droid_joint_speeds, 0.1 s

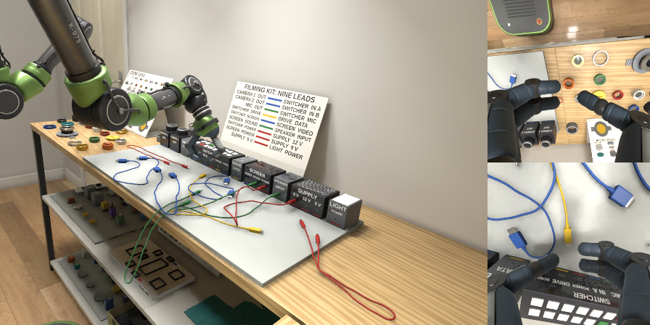R joints -20 20 78 -40 -94 -98, 588 -110 68, 0 0 -100, -40 92 0, 23, tips 0 -20 129, 12 20 131, -12 19 131. L joints 16 -3 138 -38 -109 -137, 371 370 230, 0 0 -100, 18 98 0, 20, tips 0 19 130, 12 -18 131, -12 -18 131. Torso joints 727. Base. Camera -92 -966 447, 67 66 -33, 72 -69 7

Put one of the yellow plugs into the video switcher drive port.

[0.01, -0.06, -0.04, 0.01, 0.09, 0.06, 0.82, 0.000, 0.000, 0.000, 0.000, 0.000, 0.000, 0.000, 0.000, 0.000, 0.00, 0.00, 0.00, 0.00, 0.00, 0.00, 0.84, 0.000, 0.000, 0.000, 0.000, 0.000, 0.000, 0.000, 0.000, 0.000, 0.000, 0.000, 0.000, 0.00]
